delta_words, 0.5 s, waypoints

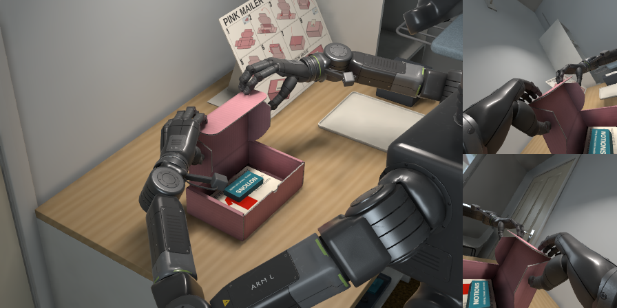R 62 840 1351, -67 60 -44, -59 -79 -17, 62, tips 14 10 125, 21 86 125, 4 88 125, -13 84 122, -27 86 109. L -60 840 1192, 24 60 76, 0 79 -62, 61, tips 14 -11 125, 21 -87 126, 4 -88 125, -12 -85 122, -28 -87 109. Base. Camera 1044, 0 59 81, 100 0 0

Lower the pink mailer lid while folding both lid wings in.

R left 2 near 3 tipnear 2 cw 2 tipleft 1 close 20t502508500i500494500m500495500r500496500l500496500 L right 2 away 3 tipaway 2 ccw 2 tipright 1 close 20t502492499i500505500m500503500r500504500l500504500 B500500500
